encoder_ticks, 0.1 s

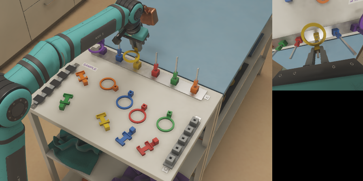R joints -17 8 90 1 67 -5, 769 215 122, 24 9 -97, -37 93 0, 16. Camera 101 -671 1089, 40 54 -74, 80 -60 -1
1860,2142,3068,2061,2811,1987,16

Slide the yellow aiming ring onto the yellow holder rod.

1859,2144,3104,2062,2773,1986,10
